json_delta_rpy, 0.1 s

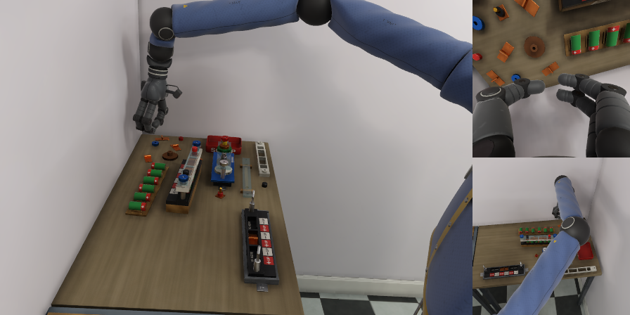R 1040 -185 109, 8 10 -99, -17 98 8, 20, tips 0 -22 159, 15 20 160, -15 20 160. Base. Camera 265 726 611, 40 -80 -45, -87 -48 8

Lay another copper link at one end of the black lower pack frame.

{"arm": {"position": {"x": 3.5, "y": -1.6, "z": -12.7}}}
